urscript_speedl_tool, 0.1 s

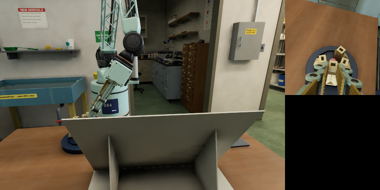R -222 265 629, -55 81 -19, -30 2 95, 19. Camera 399, -1 29 96, 100 2 0

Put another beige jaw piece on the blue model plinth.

speedl(in_tool([-0.028, 0.001, 0.041, 0.05, 0.05, 0.04]), a=5)
rq_move(243)
